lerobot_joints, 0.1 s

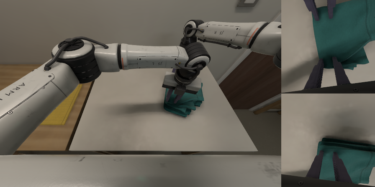R joints 96 26 -111 61 -67 85 47, 540 -201 869, -21 6 -98, -27 -96 0, 28. L joints 87 -14 -92 73 -97 86 -109, 407 -155 873, 9 -2 -100, -28 -96 0, 28. Torso joints 336. Base. Head 0 54. Camera 142 0 1295, 58 0 -81, 0 -100 0
{"right_j1.pos": 96.3, "right_j2.pos": 25.7, "right_j3.pos": -111.0, "right_j4.pos": 61.2, "right_j5.pos": -66.6, "right_j6.pos": 85.2, "right_j7.pos": 47.1, "right_grip.pos": 22, "left_j1.pos": 87.1, "left_j2.pos": -13.8, "left_j3.pos": -92.5, "left_j4.pos": 72.6, "left_j5.pos": -97.3, "left_j6.pos": 85.9, "left_j7.pos": -109.5, "left_grip.pos": 22, "t1.pos": 336.0, "forward.pos": 0.0, "left.pos": 0.0, "turn_left.pos": 0.0, "pan.pos": 0.1, "tilt.pos": 54.4}

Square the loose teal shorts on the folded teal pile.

{"right_j1.pos": 96.2, "right_j2.pos": 25.6, "right_j3.pos": -111.2, "right_j4.pos": 61.0, "right_j5.pos": -66.7, "right_j6.pos": 85.1, "right_j7.pos": 47.2, "right_grip.pos": 22, "left_j1.pos": 87.0, "left_j2.pos": -13.1, "left_j3.pos": -92.6, "left_j4.pos": 75.0, "left_j5.pos": -97.2, "left_j6.pos": 86.1, "left_j7.pos": -107.8, "left_grip.pos": 22, "t1.pos": 335.8, "forward.pos": 0.1, "left.pos": 0.0, "turn_left.pos": 0.0, "pan.pos": 0.1, "tilt.pos": 54.4}
